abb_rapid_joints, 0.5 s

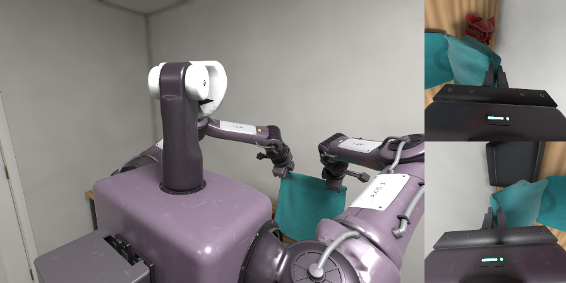R joints 117 19 -122 72 -47 -4 54, 758 -124 392, 71 3 -71, -71 -3 -71, 8. L joints 118 10 -124 68 -51 -4 64, 750 76 393, 70 2 -71, 71 3 70, 7. Torso joints 825. Base. Camera -179 -269 779, 74 63 -24, 65 -76 0
T_ROB_R: MoveAbsJ [116.8,19.4,-122.5,71.6,-47.0,-4.5,53.7], vmax, fine, tool0;
T_ROB_R: g_MoveTo 7.8;
T_ROB_L: MoveAbsJ [117.6,10.2,-123.7,68.5,-51.2,-4.4,63.8], vmax, fine, tool0;
T_ROB_L: g_MoveTo 7.0;
Set_torso [825.1];
Set_base [0.0,0.0,0.0];

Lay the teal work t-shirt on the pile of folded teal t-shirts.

T_ROB_R: MoveAbsJ [114.1,20.5,-122.9,73.5,-44.8,-7.8,53.9], vmax, fine, tool0;
T_ROB_R: g_MoveTo 7.2;
T_ROB_L: MoveAbsJ [114.9,10.6,-124.1,70.1,-49.5,-7.9,64.6], vmax, fine, tool0;
T_ROB_L: g_MoveTo 4.5;
